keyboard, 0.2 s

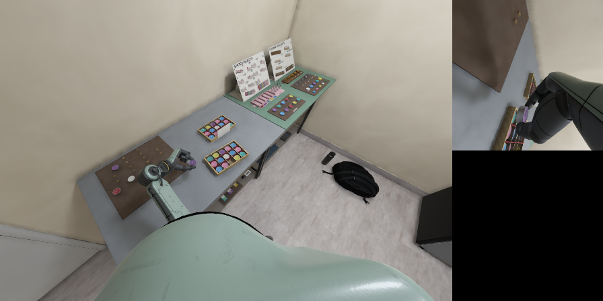R -188 691 459, 72 64 25, -33 0 95, 19, tips 20 29 149, 20 81 150, 8 54 76, -13 52 67. Base. Head -20 52. Camera 1635, 0 79 62, 100 0 0

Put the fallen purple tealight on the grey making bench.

> d13 f32 s2 e1 x15
